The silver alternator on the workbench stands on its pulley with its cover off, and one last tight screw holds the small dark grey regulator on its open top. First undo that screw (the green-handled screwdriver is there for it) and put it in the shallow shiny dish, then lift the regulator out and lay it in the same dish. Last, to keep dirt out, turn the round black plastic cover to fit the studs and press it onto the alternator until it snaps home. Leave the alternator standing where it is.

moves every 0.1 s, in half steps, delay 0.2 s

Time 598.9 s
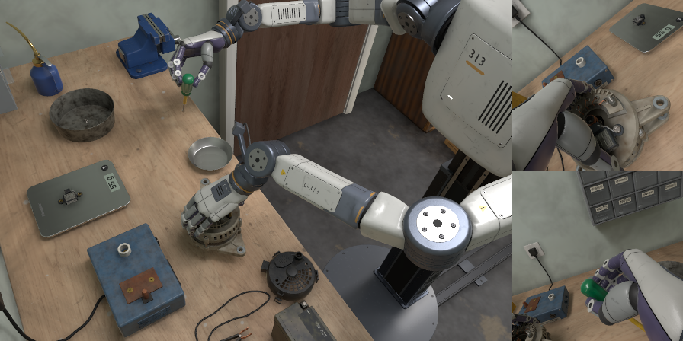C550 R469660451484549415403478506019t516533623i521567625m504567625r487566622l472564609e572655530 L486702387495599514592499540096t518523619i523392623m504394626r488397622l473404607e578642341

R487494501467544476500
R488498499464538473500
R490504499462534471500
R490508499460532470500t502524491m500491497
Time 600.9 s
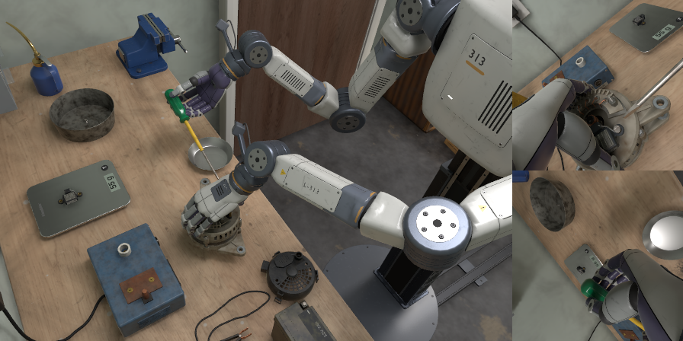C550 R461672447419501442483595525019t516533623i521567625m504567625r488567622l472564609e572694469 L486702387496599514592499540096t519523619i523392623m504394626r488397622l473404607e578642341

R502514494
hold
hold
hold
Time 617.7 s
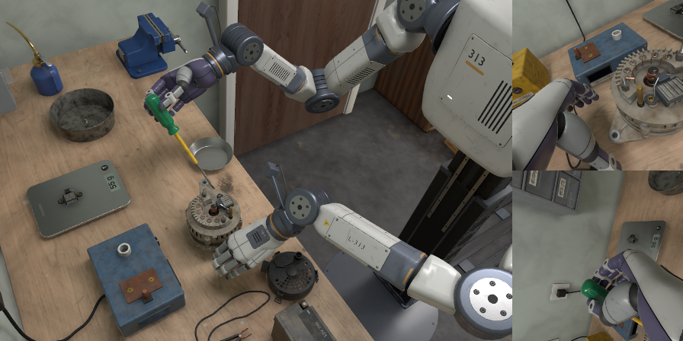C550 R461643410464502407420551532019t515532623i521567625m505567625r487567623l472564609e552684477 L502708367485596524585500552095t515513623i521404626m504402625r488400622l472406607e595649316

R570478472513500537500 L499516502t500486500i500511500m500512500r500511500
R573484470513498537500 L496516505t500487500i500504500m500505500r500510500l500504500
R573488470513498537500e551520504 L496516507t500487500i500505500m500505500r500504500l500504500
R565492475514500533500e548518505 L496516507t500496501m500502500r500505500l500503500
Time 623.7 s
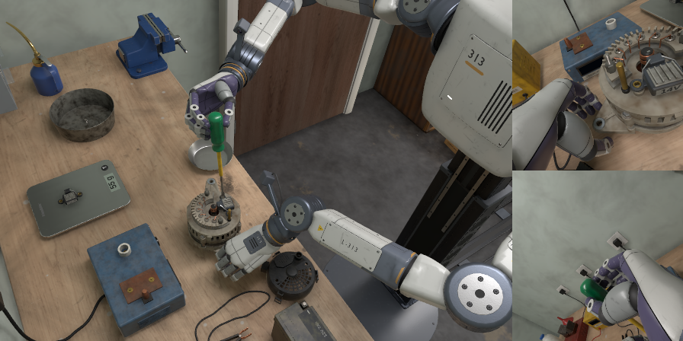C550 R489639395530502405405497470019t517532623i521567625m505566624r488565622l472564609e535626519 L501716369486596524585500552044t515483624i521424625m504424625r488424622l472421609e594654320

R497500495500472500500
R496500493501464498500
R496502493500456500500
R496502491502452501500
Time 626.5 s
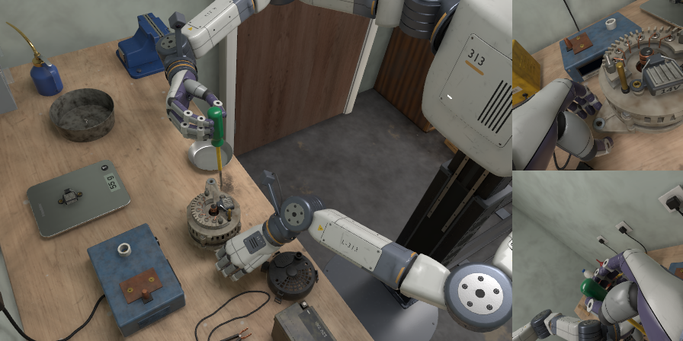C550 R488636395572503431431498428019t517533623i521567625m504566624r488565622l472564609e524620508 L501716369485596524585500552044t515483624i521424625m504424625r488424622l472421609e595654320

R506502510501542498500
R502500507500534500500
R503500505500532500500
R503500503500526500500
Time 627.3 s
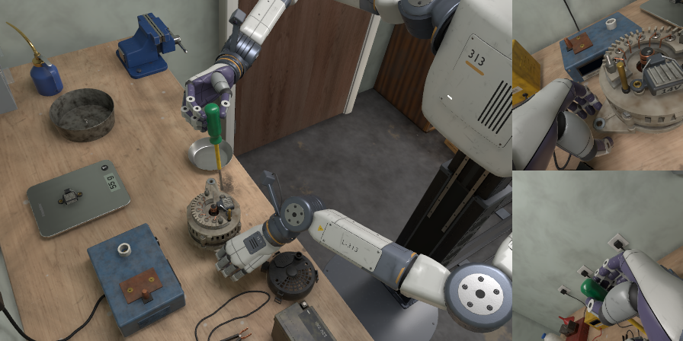C550 R488636396528502404404498472019t516533623i521567625m503566624r488565622l472564609e536626521 L501716369486596524585500552044t515483624i521424625m504424625r488424622l472421609e594654320

R501498502500512500500e541614488
R493500517500516500500
R496498515500516500500
R498496508498514501500
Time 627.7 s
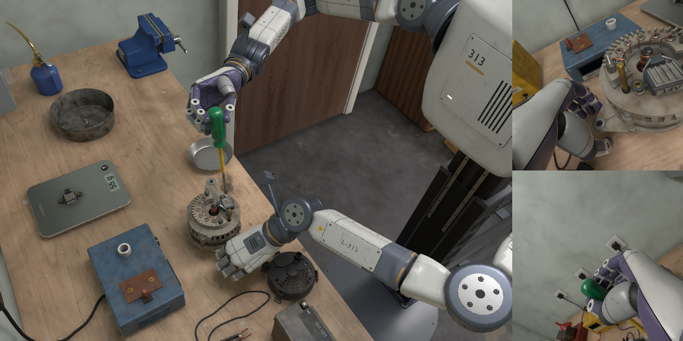C550 R489636396520503402402499480019t516533623i521567625m503566624r488565622l472564609e543647519 L501716369486596524585500552044t515483624i521424625m504424625r488424622l472421609e595654320

R499498504498514499500
R500500500500512500500e523554475
R502500501500514500500e526554472
R506500502500528500500e545588444
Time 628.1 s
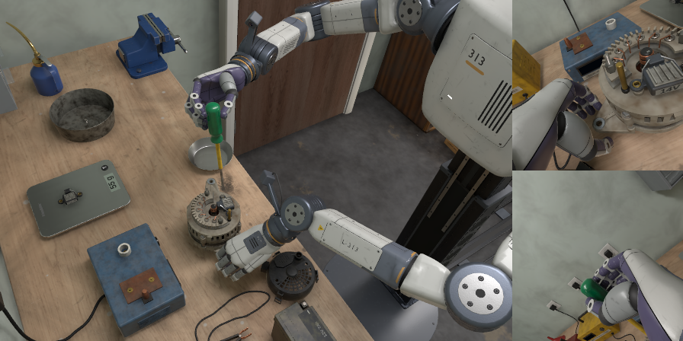C550 R488636397512502401401499488019t516533623i521567625m503566624r488565622l472564609e548658515 L501716369485596524585500552044t515483624i521424625m504424625r488424622l472421609e594654320

R509500505500546500500e564616412
R511500505500562500500e576626376
R512496503500570500500e581618342
R512496501500572500500e586600316
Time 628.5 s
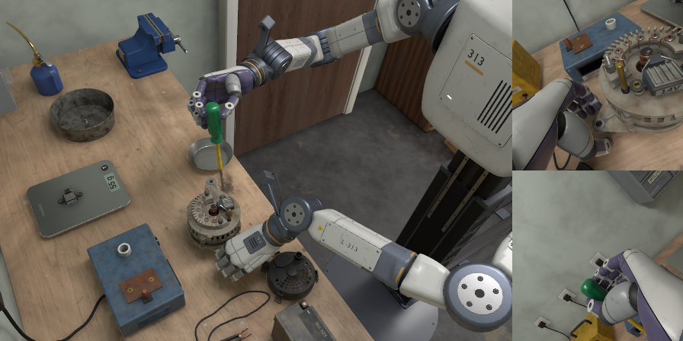C550 R488636398488503401401499512019t516533623i521567625m503566624r488565622l472564609e560680499 L501716369486596524585500552044t515483624i521424625m504424625r488424622l472421609e594654320

R513498497500572500500e576570322
R514500496500574500500e547536353
R512498495500574500500e511510387
R512496493500572500500e478494407
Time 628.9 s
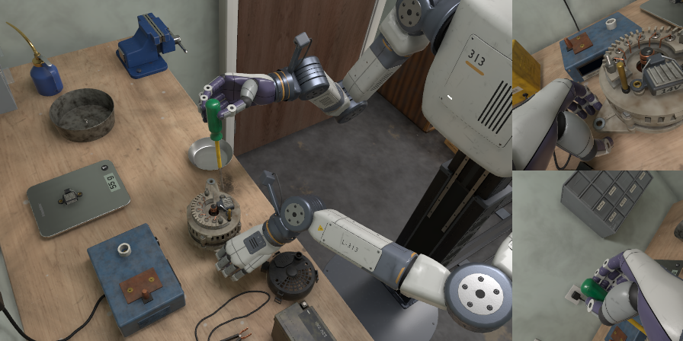C550 R488636400448504415415499552019t516533623i521567625m503566624r488565622l472564609e572694473 L501716369486596524585500552044t515483624i521424625m504424625r488424622l472421609e594654320

R511496491500572500500e451482416
R510496488502572501500e431470421
R508496486502574501500e435464413
R508496486502568501500e455464407
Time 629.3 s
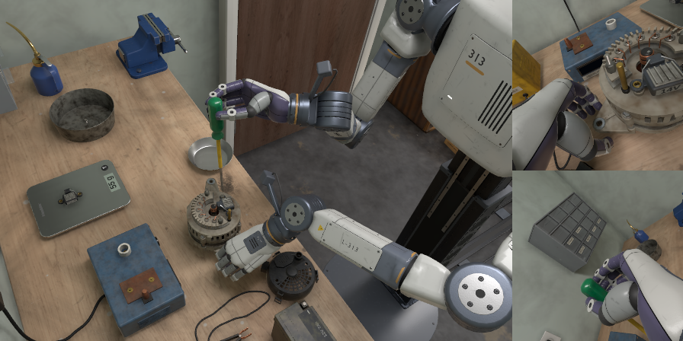C550 R490636401410504456456499590019t516533623i521567625m503566624r488565622l472564609e567692450 L501716369485596524585500552044t515483624i521424625m504424625r488424622l472421609e594654320

R506496487502558501500e470466415
R503498490502546501500e472468438
R500498494502536501500e469470460
R499498496500522500500
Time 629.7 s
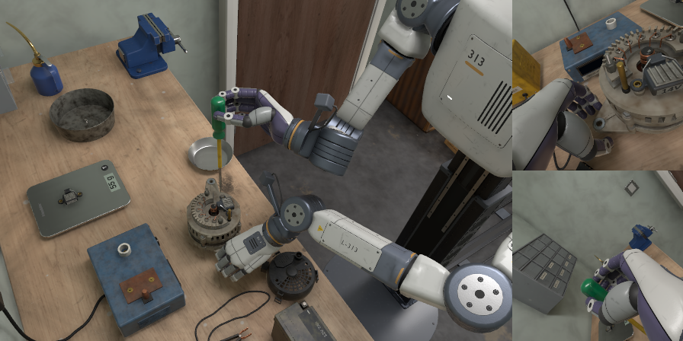C550 R490636400400505494494499600019t516533623i521567625m503566624r488565622l472564609e561687437 L501716369486596524585500552044t515483624i521424625m504424625r488424622l472421609e594654320

R498498499500510500500e484488491
hold
hold
hold
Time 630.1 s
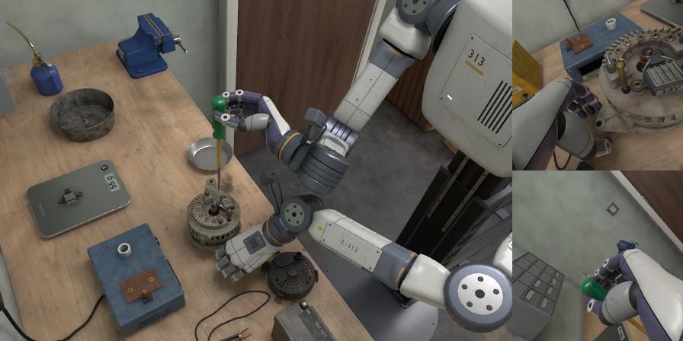C550 R490636400401504512512498599019t516533623i521567625m503566624r488565622l472564609e557683431 L501716369486596524585500552044t515483624i521424625m504424625r488424622l472421609e594654320

R508504479508504500500
R515506463514508502500e495488480
R516508465512506501500t499526488m501492497r499498500e497490482
R511508482
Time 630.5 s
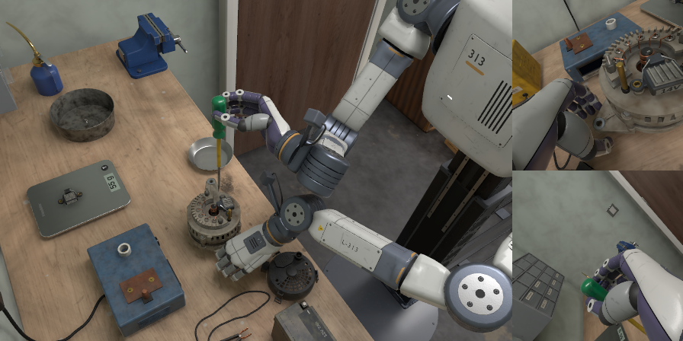C550 R491636398401504514514495599019t516533623i521567625m503566624r488565622l472564609e556682429 L501716369486596524585500552044t515483624i521424625m504424625r488424622l472421609e594654320

R505508497
R501504502
hold
hold
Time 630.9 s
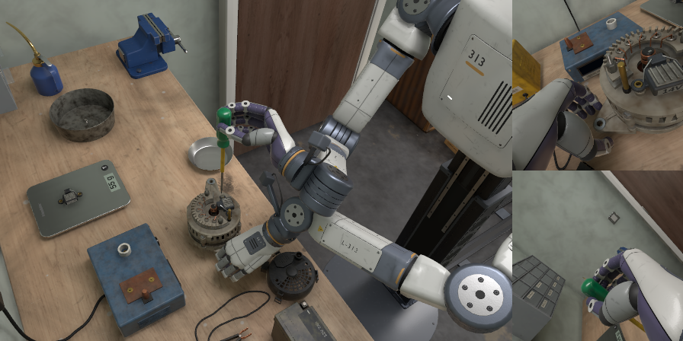C550 R493638394401503516516491598019t515533622i521567625m504567624r486566623l472564609e556682429 L501716369486596524585500552044t515483624i521424625m504424625r488424622l472421609e594654320

Rt501525489r501496499
hold
R500500500
R501500496
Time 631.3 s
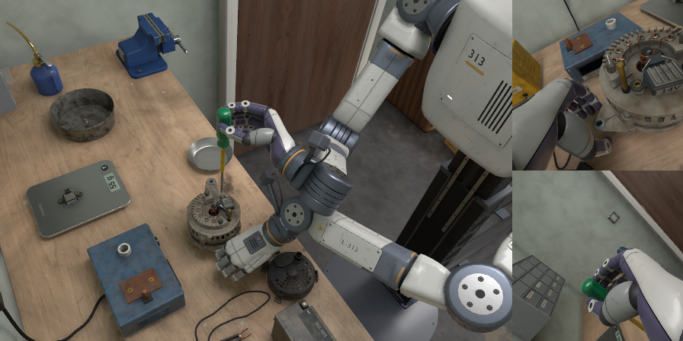C550 R493638395401503516516491598019t515533622i521567625m504567624r486566623l472564609e556682429 L501716369486596524585500552044t515483624i521424625m504424625r488424622l472421609e594654320

R505498491
R506498487500498500500
R505500489
R502502492
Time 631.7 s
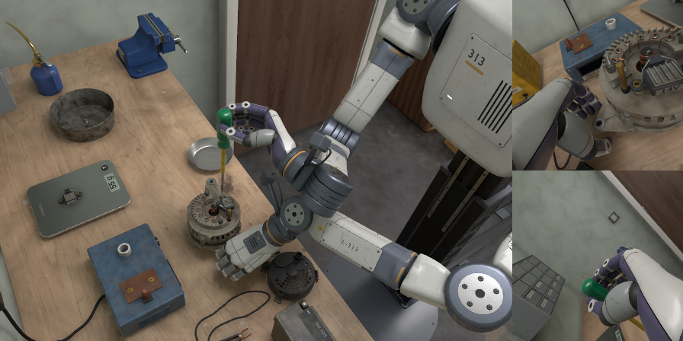C550 R494638393401503516515491598019t515533622i521567625m504567624r487566623l472564609e557681428 L501716369486596524585500552044t515483624i521424625m504424625r488424622l472421609e594654320

hold
hold
hold
hold
R500500500
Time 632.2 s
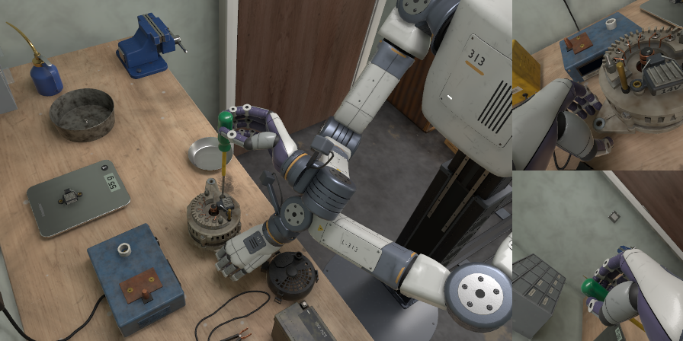C550 R494638392401503515515491599019t515533622i521567625m504567624r487566623l472564609e557681427 L501716369486596524585500552044t515483624i521424625m504424625r488424622l472421609e594654320

R498502501
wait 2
R500504500
hold
R500506500t502525490r500495498
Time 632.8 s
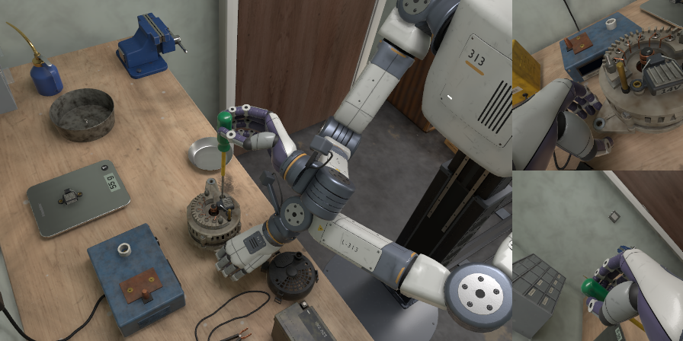C550 R494638392401503515515491599019t516533622i521567625m504567624r487566623l472564609e557681427 L501716369485596524585500552044t515483624i521424625m504424625r488424622l472421609e594654320

hold
hold
hold
R498502499
hold
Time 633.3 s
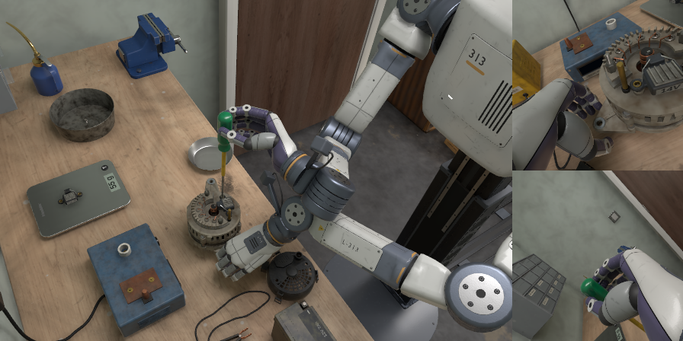C550 R494638392401502515515491599019t516533623i521567625m504567624r486566623l472564609e557682428 L501716369485596524585500552044t515483624i521424625m504424625r488424622l472421609e594654320

R498500499
hold
hold
R500502500
R500504500
R500506500
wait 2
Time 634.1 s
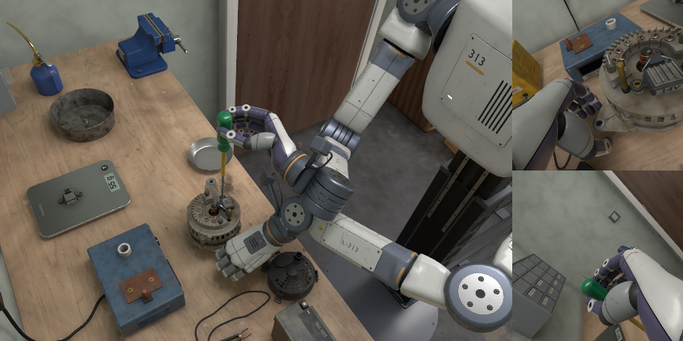C550 R494638393401502515515491599019t516533623i521567625m504567624r486566623l472564609e557682428 L501716369485596524585500552044t515483624i521424625m504424625r488424622l472421609e594654320

R498506499
hold
hold
R498502499
R498498501
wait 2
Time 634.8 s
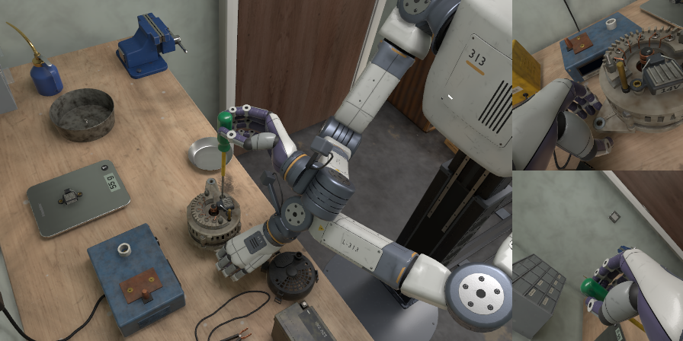C550 R494638393401503515515491599019t516533623i521567625m504567624r486565623l472564609e557682428 L501716369485596524585500552044t515483624i521424625m504424625r488424622l472421609e594654320

R500500500
R500502500
R500504500t500525489r501496499
R500506500
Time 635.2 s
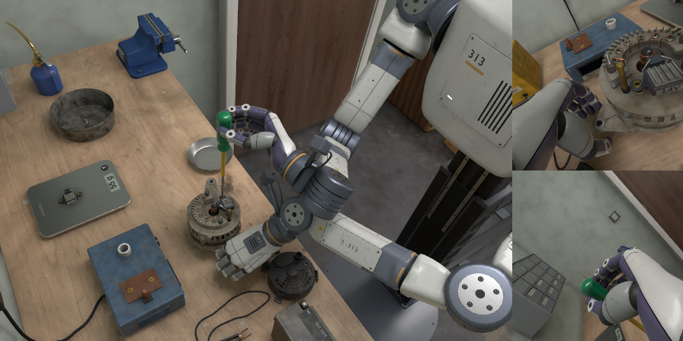C550 R493638393401503515515491599019t516533623i521567625m504567624r486565622l472564609e557682428 L501716369485596524585500552044t515483624i521424625m504424625r488424622l472421609e594654320

hold
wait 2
R498500499
R498498499
R499496502
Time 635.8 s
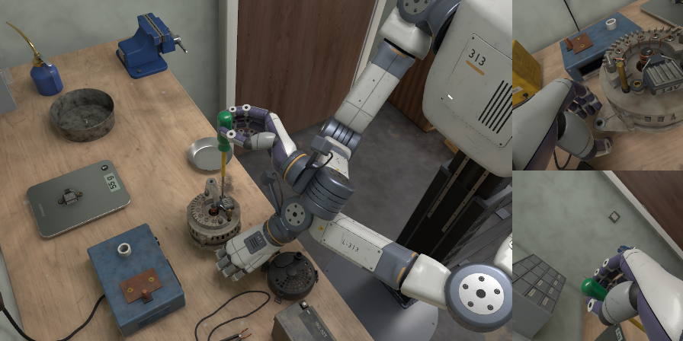C550 R494638393401502515515491599019t516533623i521567625m504567624r487566623l472564609e557682428 L501716369485596524585500552044t515483624i521424625m504424625r488424622l472421609e594654320

R501498504
R503498505
hold
hold
